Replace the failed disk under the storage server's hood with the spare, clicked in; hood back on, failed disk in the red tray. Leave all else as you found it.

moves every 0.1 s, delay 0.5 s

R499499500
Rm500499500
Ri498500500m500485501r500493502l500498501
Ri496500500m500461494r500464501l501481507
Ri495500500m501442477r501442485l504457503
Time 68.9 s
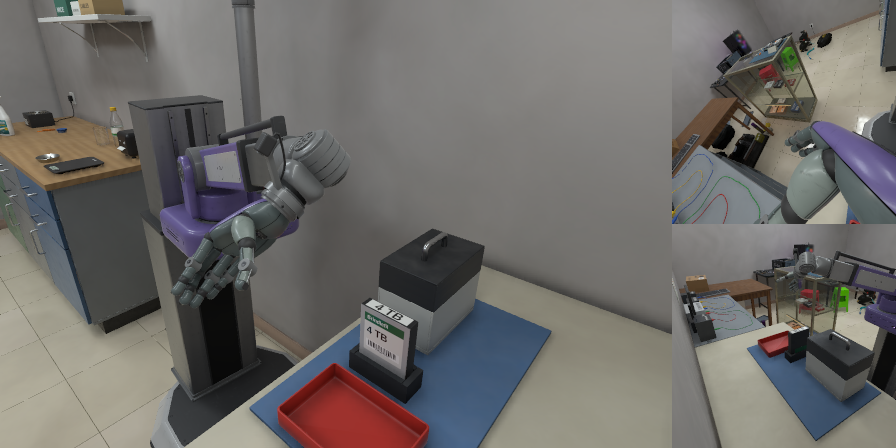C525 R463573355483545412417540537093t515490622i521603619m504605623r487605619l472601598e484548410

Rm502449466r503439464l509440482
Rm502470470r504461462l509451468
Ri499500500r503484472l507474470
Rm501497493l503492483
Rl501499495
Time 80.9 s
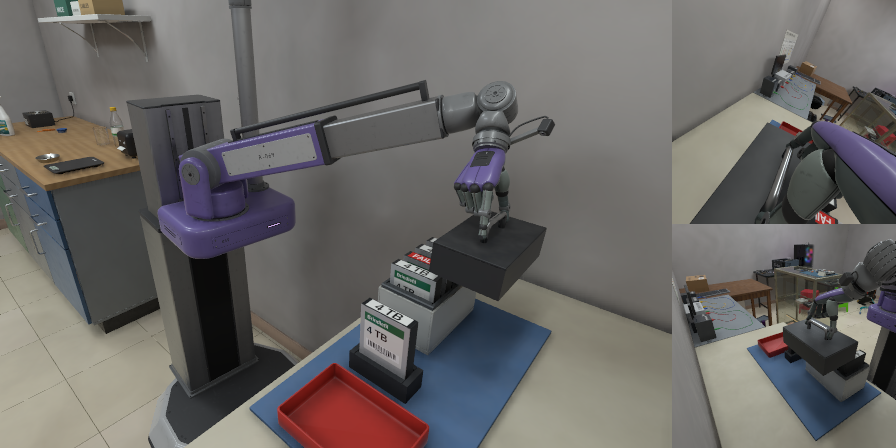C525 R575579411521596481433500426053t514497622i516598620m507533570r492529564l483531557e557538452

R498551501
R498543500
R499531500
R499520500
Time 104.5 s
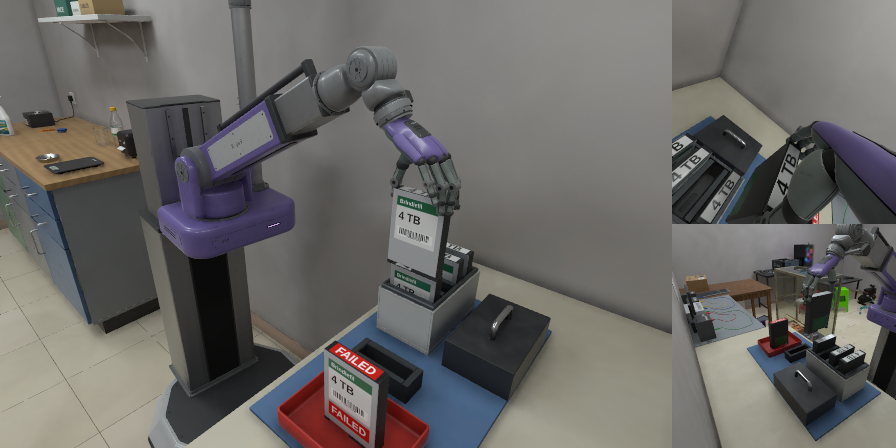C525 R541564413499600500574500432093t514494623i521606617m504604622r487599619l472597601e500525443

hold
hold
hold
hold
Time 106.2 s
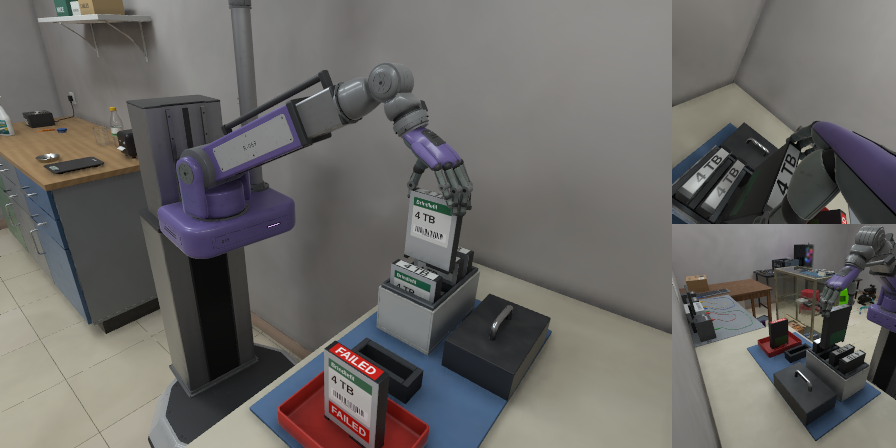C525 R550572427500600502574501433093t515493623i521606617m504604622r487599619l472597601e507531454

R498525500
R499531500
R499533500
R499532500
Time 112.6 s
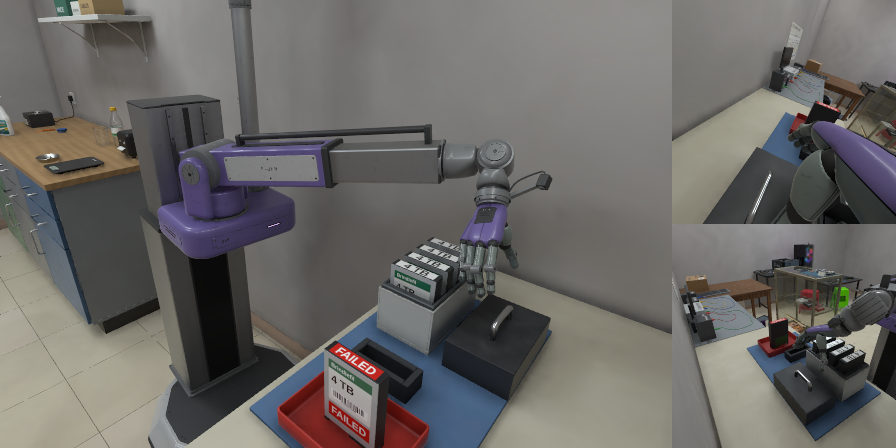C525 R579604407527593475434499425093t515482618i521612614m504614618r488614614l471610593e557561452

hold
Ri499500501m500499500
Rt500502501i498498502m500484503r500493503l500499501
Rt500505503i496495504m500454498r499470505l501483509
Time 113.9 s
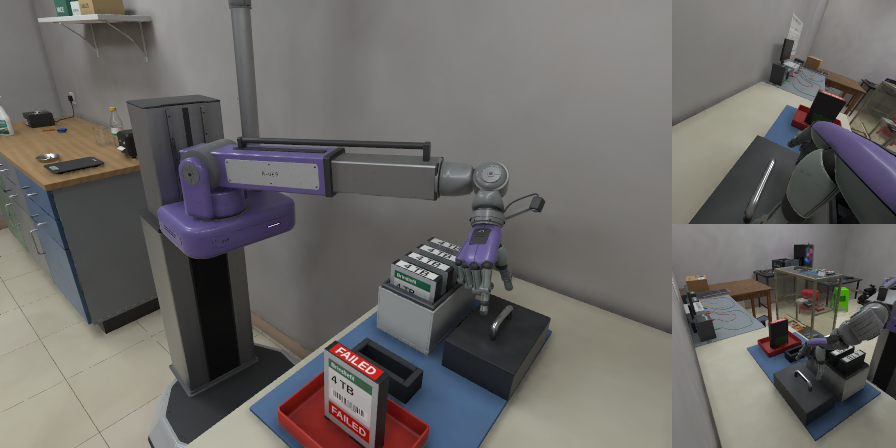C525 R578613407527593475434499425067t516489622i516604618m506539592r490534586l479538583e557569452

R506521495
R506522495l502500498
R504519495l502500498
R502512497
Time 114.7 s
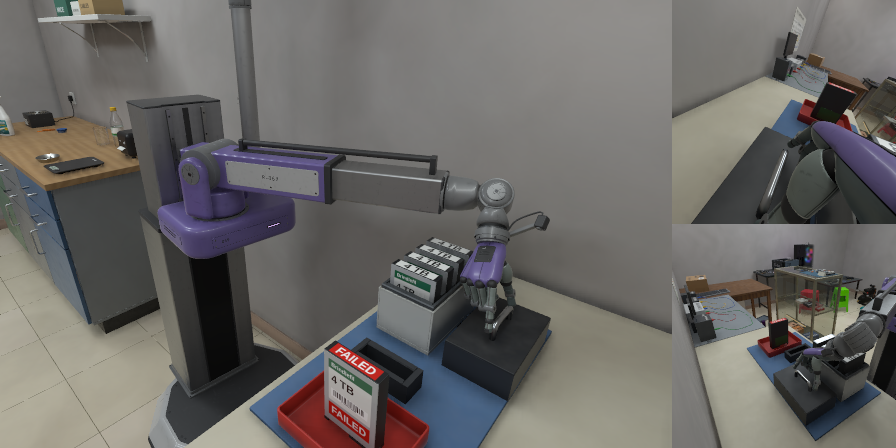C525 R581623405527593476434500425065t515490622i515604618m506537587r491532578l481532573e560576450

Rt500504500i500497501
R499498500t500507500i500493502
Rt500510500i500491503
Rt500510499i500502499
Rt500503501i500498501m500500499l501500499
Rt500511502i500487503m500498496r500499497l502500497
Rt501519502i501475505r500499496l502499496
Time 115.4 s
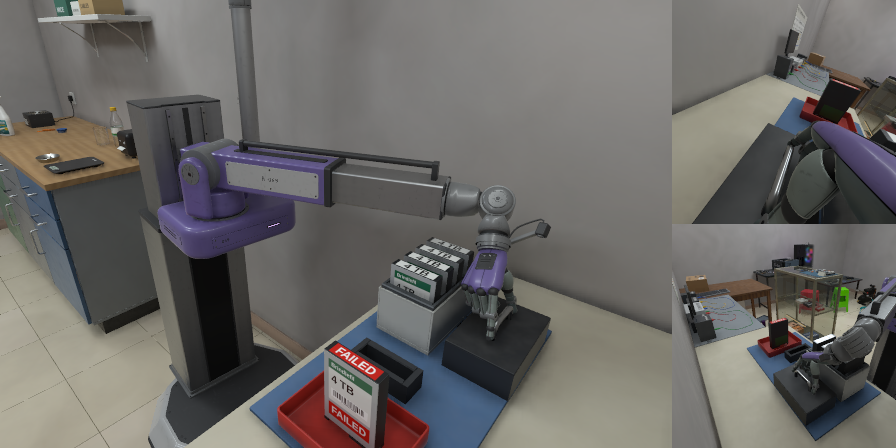C525 R582625404527593476434500425065t515490622i515604618m506537587r491532578l481532571e561579449

Rt501523501i501475504m500498496r500499496l502500496
Rt501525499i501475503m501498496r500499496l502499496
Rt501527499i501477503m501498496r500499496l502500496
Rm500499496r500499496l501500496
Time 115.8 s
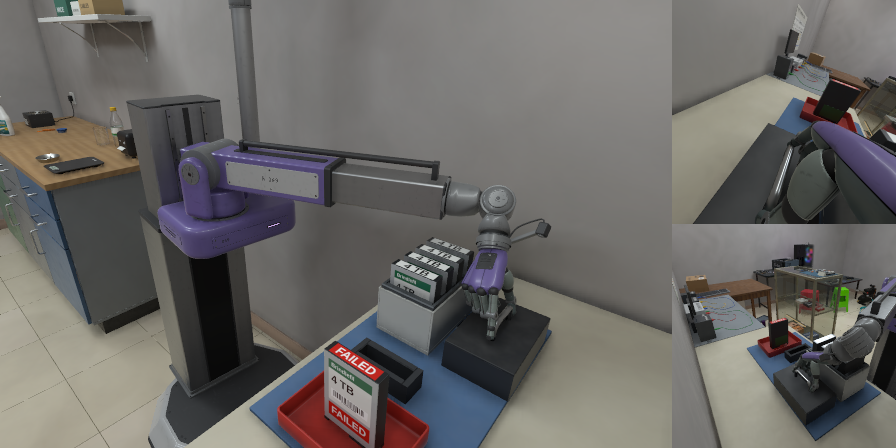C525 R582625405527593476434500425057t515498622i515603619m506537587r491532578l481532571e561579449

Rm500499496r500499496l501500496
Rt500525500m500499496r500499496l501500496
Rm500499496r500499496l501500496
R499494500m500499496r500500496l501500497
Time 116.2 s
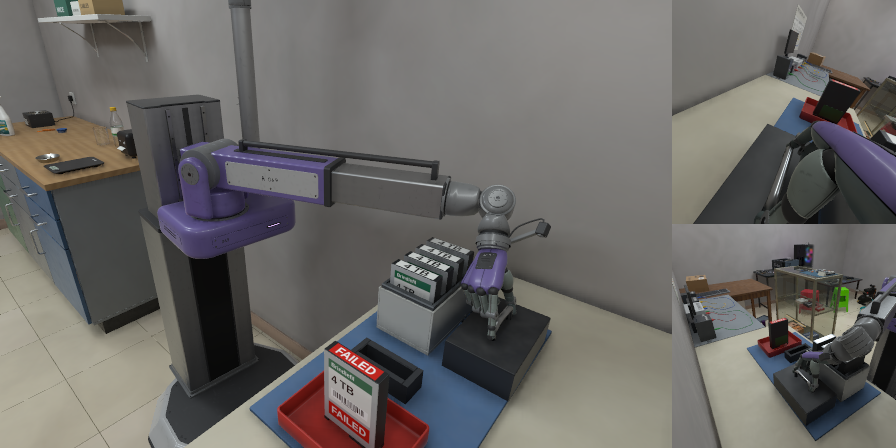C525 R582625404527593476433500425054t515497623i515598620m506534582r491531574l482531566e561579449

R499486500m500500496r500500496l501500498
R498472500
R498460500t502526500m500500497r500500496
R498450500
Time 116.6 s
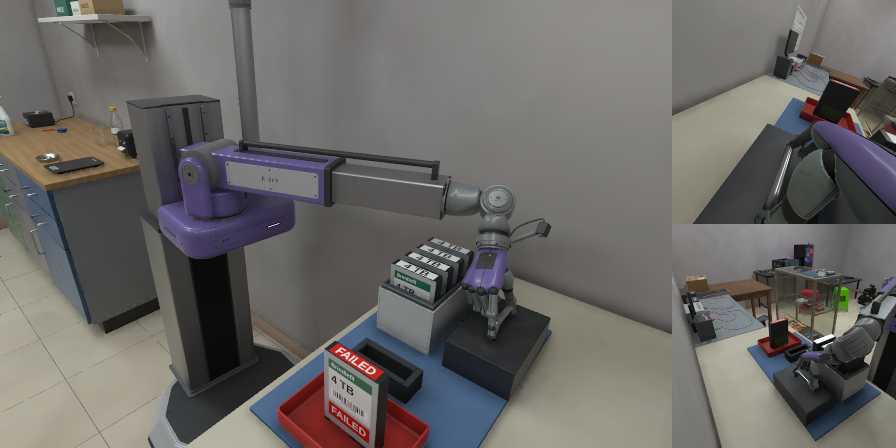C525 R582625405527593476433500425053t515498623i516599620m507533577r492529569l483531561e561579449

R498445499
R498443499
R498443500
R495444504
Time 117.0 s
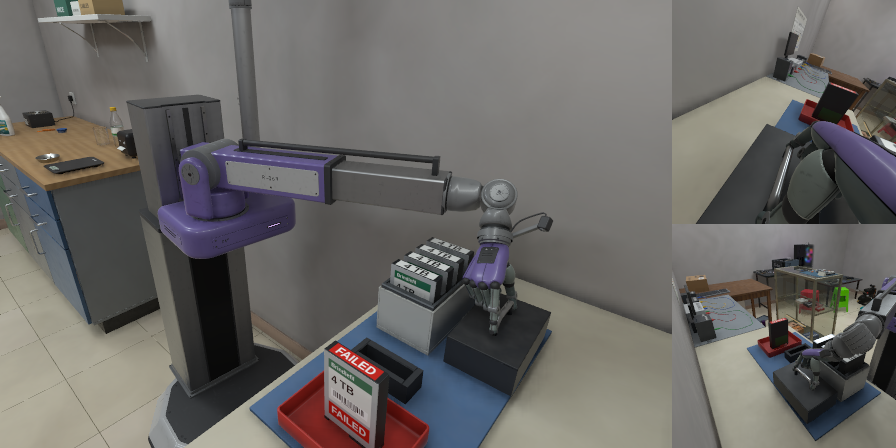C525 R582620405527593476434500425053t514497623i516599620m507532572r492529566l483531557e561575449

R489449509
R478462518
R468477527t503526500i500477503m500501499
R462490533
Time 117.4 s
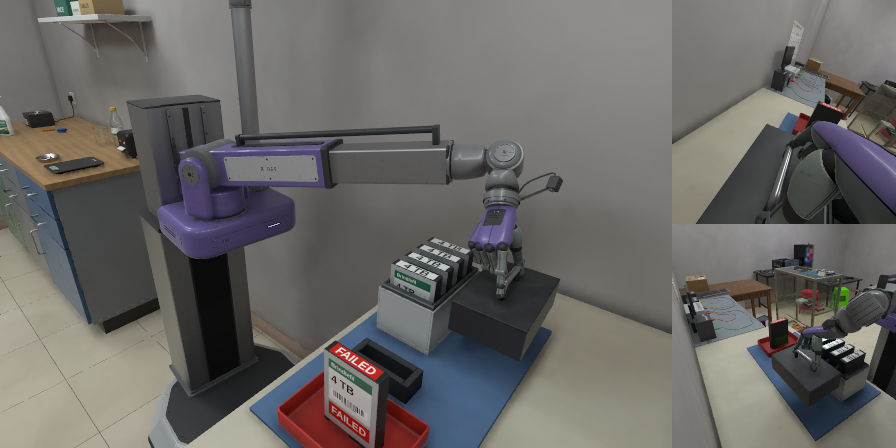C525 R582599404527593476434500425053t514497623i516599620m507532570r492529564l483531557e561557449

R461496535
R461499535500501500500
R462501534
R469511528
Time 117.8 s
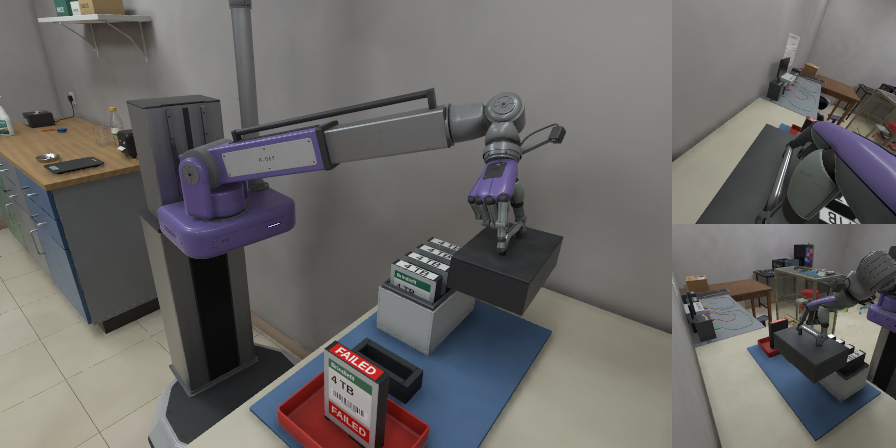C525 R578579408527593476434500425053t514497623i516599620m507532570r492529564l483531557e557540452

R477523520
R487532511
R495533504
R499526500
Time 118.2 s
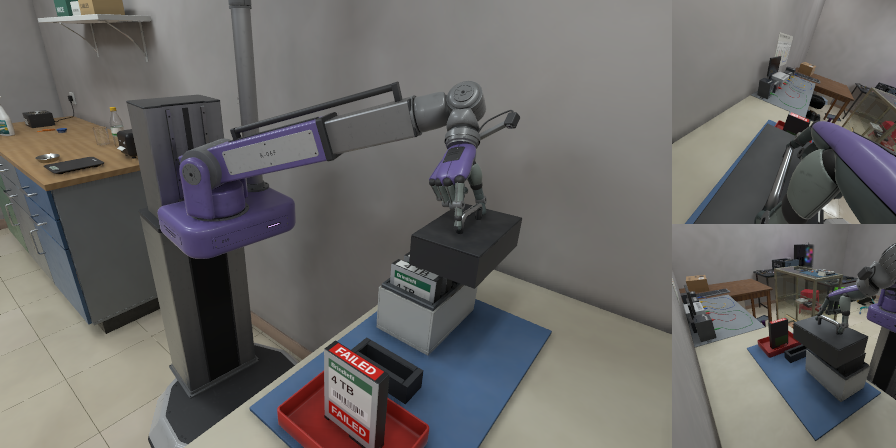C525 R562577422527593476433500425053t515497623i515599620m507533570r492529564l483531557e542539465

R499517499
R498507500
hold
hold
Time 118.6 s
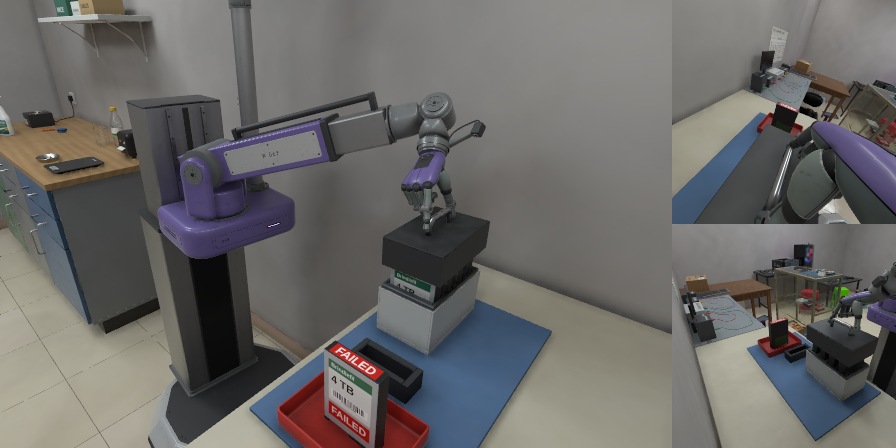C525 R553585430527593475433500426053t515497623i515599620m507533570r492529564l483531557e532547473

hold
R499501499501501500500
R499504498
R499506499
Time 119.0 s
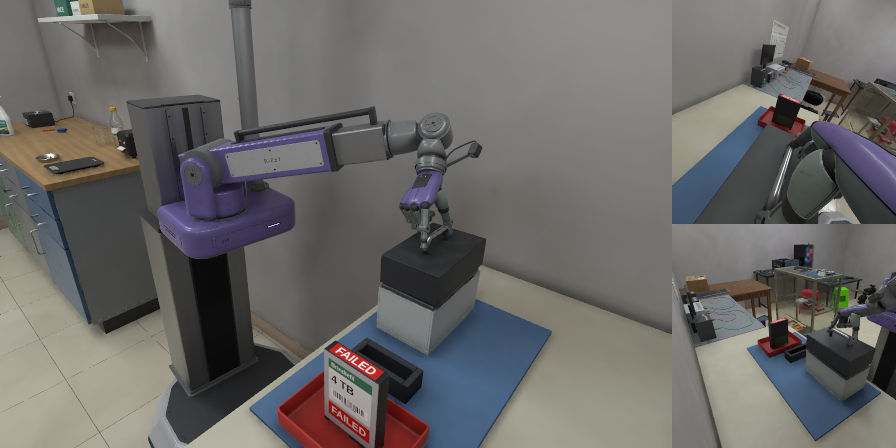C525 R553594430527593476433500426053t515497623i515599620m507533570r492529564l483531557e532554473

R498506500
R498506500
R499505500
R499502500
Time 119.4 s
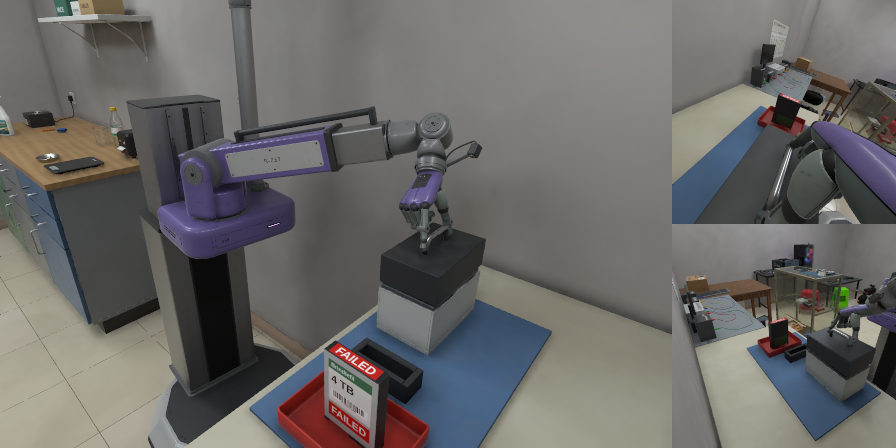C525 R553594431527593476433500426053t515497623i515599620m507533570r492529564l483531557e532554473

hold
Rt500526500
hold
hold
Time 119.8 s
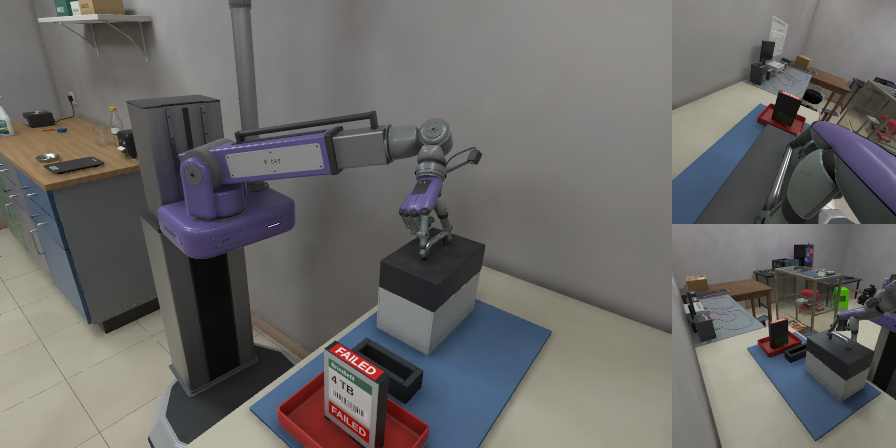C525 R553597430527593476432501426053t515497623i515599620m507533570r492529564l483531557e532556472

Rt500513501i500489503r500500499
Rt501500500i500499500r500500501l499500500
R499499500t500499500i500501500r499500500l499500500
Rr500500499l501500500
R499498500t500499500r500500499l501500500
R499497500i500501500
R498494501t500497500i500502499
R496488502
R493478504m500500503r500500502l500500502
R490469506t500498500m500502508r500501505l500500505
R489462508m500502509r500501506l500501510
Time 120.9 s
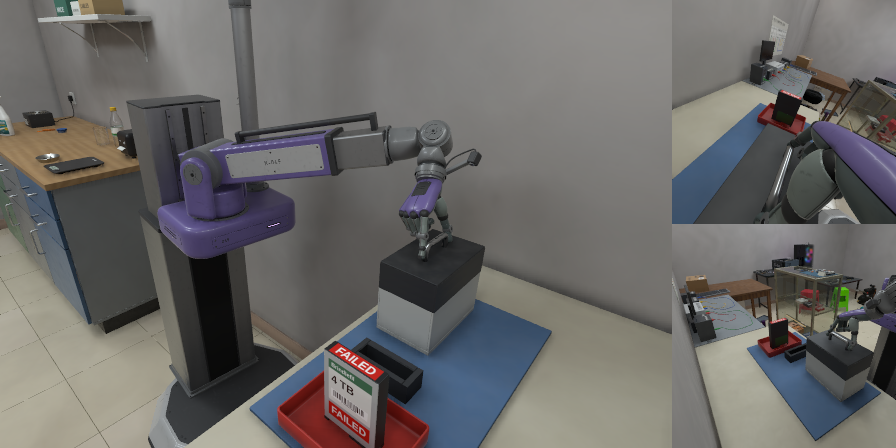C525 R553598430527593476432500426057t515495622i515601619m507533570r492529565l483531556e532557473

R488459509m500502509l500500506
R488461509t500499500m500502508r499500503
R489465508m500502507r499501503l500500505
R492474506m499501505
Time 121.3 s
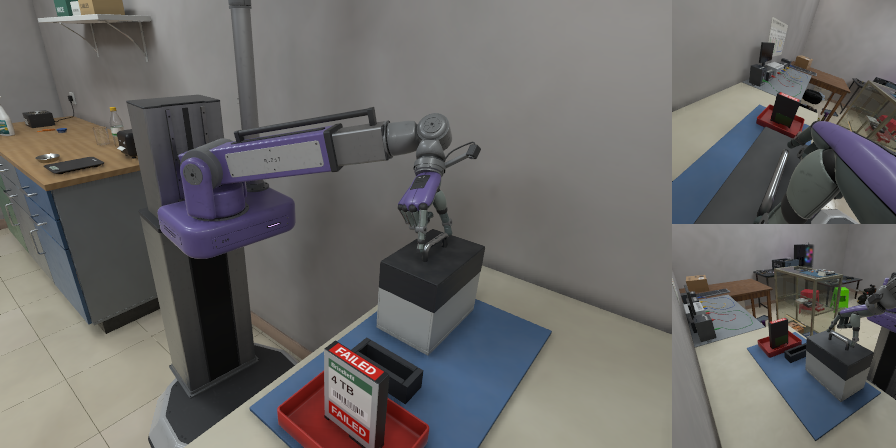C525 R552593431527593476432501426061t515492622i515603619m507533570r492529565l483531556e531553473

R495483504r500501503
R498492501r500501503
Rr500501503l500501502
hold
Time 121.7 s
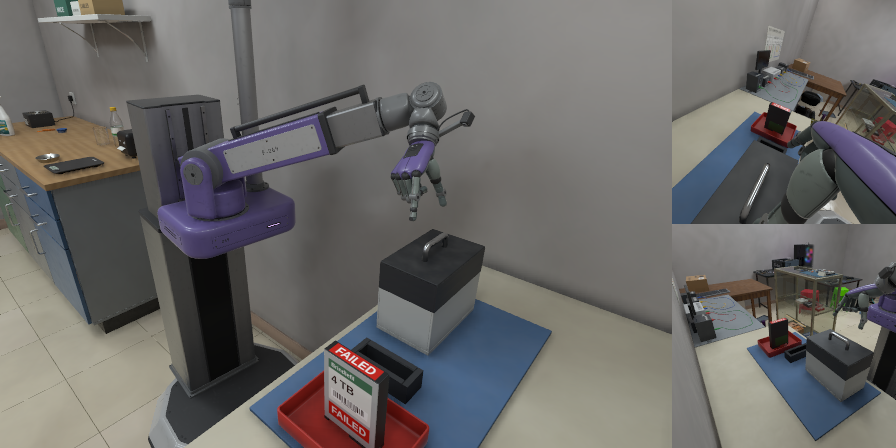C525 R547577435527593476433501426063t515491622i515603619m507535581r492530572l482531564e527540476

Rl500501502
R498499500l500501502
hold
hold
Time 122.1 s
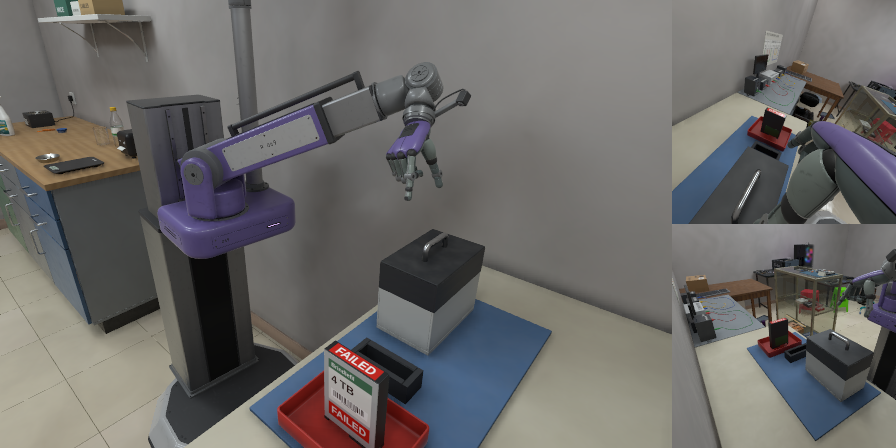C525 R545570437527593476433501426064t515490622i515603619m506536586r492531576l482531568e526534478

hold
hold
hold
hold
hold
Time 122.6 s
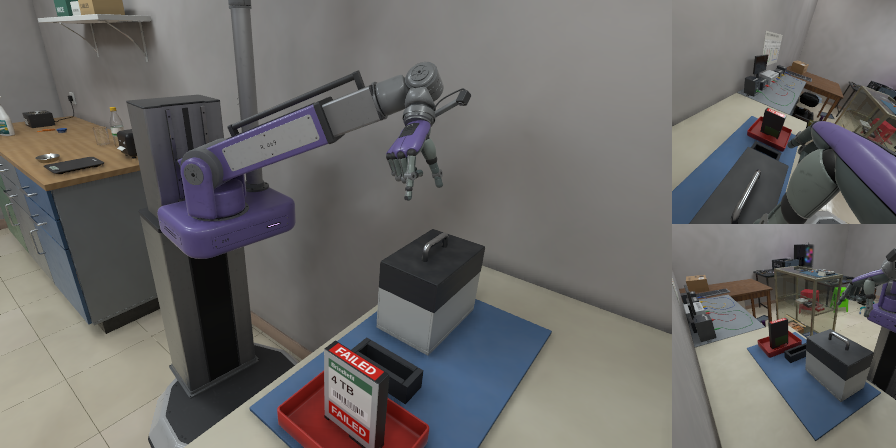C525 R545570437527593476432501426064t515490622i515603619m506536586r491532578l482532570e526534478

hold
hold
hold
hold
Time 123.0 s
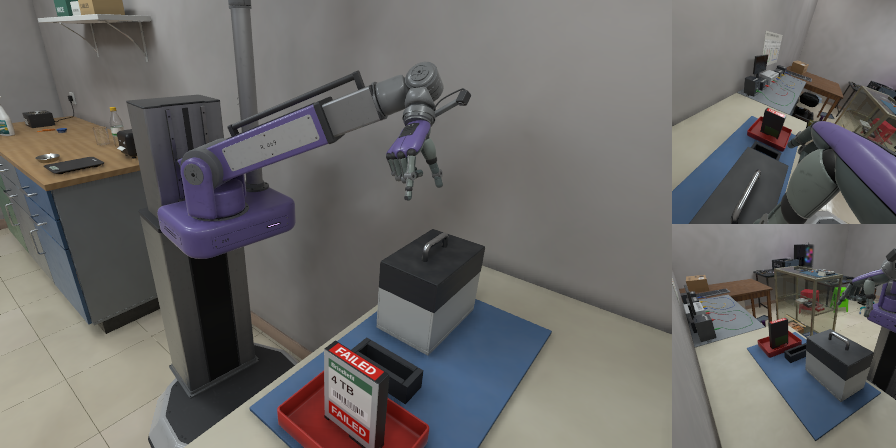C525 R545570437527593476432501426064t515490622i515603619m506536586r491532578l482532571e526534478

hold
hold
hold
hold
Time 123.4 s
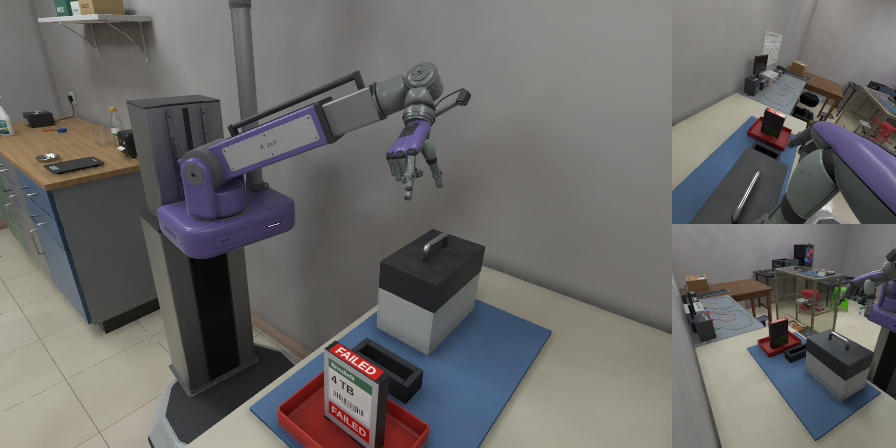C525 R545570437527593476432501426064t515490622i515603619m506536586r491532578l482532571e526534478

done
